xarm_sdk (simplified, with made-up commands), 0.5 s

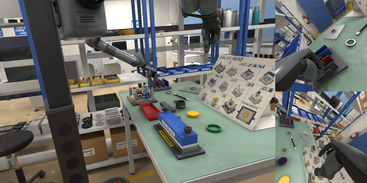R 537 -299 321, -1 -1 -100, 90 43 -1, 23, tips 17 19 124, 26 73 125, 6 44 75, -13 40 67. L 598 282 68, 0 0 -100, -97 26 0, 0, tips 16 -40 123, 24 -55 124, 6 -54 124, -13 -42 57. Base. Camera -133 -853 377, 44 85 -28, 87 -48 -8
right.set_servo_cartesian([537.5, -298.8, 321.0, -179.4, 0.0, 115.4])
right.set_gripper_position(202)
right.move_thumb(16.6, 19.0, 123.8)
right.move_index(25.9, 73.1, 125.0)
right.move_middle(5.6, 43.6, 75.0)
right.move_ring(-13.1, 40.3, 66.7)
left.set_servo_cartesian([597.8, 281.9, 67.8, 180.0, -0.2, -105.1])
left.set_gripper_position(0)
left.move_thumb(16.2, -40.2, 122.7)
left.move_index(24.2, -54.5, 124.2)
left.move_middle(5.6, -54.5, 124.1)
left.move_ring(-13.5, -42.1, 56.8)
base.move(0.0, 0.0, 0.0)

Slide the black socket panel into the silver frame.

right.set_servo_cartesian([537.1, -298.9, 321.1, -179.4, 0.0, 115.4])
right.set_gripper_position(200)
right.move_thumb(16.6, 18.9, 123.7)
right.move_index(26.1, 72.9, 125.0)
right.move_middle(5.6, 43.3, 74.3)
right.move_ring(-13.2, 40.3, 66.8)
left.set_servo_cartesian([597.7, 261.8, 137.8, 182.8, -0.8, -108.2])
left.move_thumb(20.9, -69.1, 108.2)
left.move_index(23.2, -40.0, 117.5)
left.move_middle(5.6, -41.0, 117.0)
left.move_ring(-13.3, -41.8, 56.9)
